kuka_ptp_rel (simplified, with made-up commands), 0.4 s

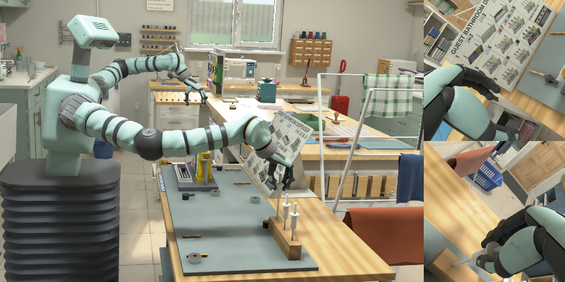R joints 63 62 -31 57 90 -77 23, 653 -462 165, 0 0 -100, 100 0 0, 10, tips 13 25 104, 19 45 105, 5 49 106. L joints 73 93 -48 111 114 -75 42, 497 313 276, 0 0 -100, -94 34 0, 52, tips 12 -7 104, 20 -71 105, 5 -72 105. Torso joints 250. Base. Camera 209 -1785 631, 17 96 -24, 99 -16 5

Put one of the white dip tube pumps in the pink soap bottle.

R: PTP_REL {A1 2.00, A2 0.48, A3 0.14, A4 -0.26, A5 1.05, A6 -2.59, A7 0.88}
R: GRIP(0.0)
R: SET_thumb({thumb_x -1.0, thumb_y 1.3, thumb_z -0.6})
R: SET_middle({middle_x 0.4, middle_y -1.0, middle_z -0.9})
L: PTP_REL {A1 0.03, A2 -0.09, A3 -0.02, A4 -0.07, A5 -0.02, A6 -0.05, A7 0.01}
L: GRIP(52.1)
